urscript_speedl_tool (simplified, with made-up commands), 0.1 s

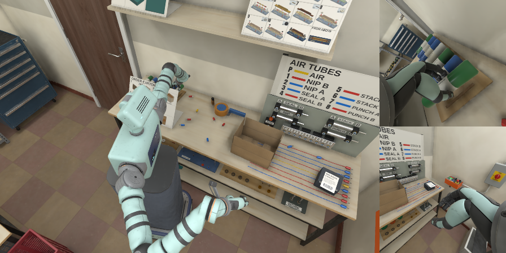R 153 892 357, 10 82 56, 99 0 -17, 32, tips 13 17 105, 18 62 106, 4 62 105. L -154 1258 1439, 8 99 -5, 85 -10 -52, 27, tips 12 -19 104, 25 -57 105, 5 -60 105. Base. Camera 1323, -3 77 64, 100 4 0

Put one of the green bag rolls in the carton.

right: speedl(in_tool([-0.007, 0.001, -0.003, 0.00, 0.00, 0.00]), a=5)
right: rq_move(154)
right: set_thumb([0.000, 0.000, 0.000])
right: set_index([0.000, 0.000, 0.000])
right: set_middle([0.000, 0.000, 0.000])
left: speedl(in_tool([-0.008, 0.233, -0.077, -0.23, -0.36, 0.73]), a=5)
left: rq_move(218)
left: set_thumb([-0.012, 0.051, 0.032])
left: set_index([0.000, -0.049, 0.017])
left: set_middle([0.002, -0.033, 0.013])
set_base([0.000, 0.000, 0.00])
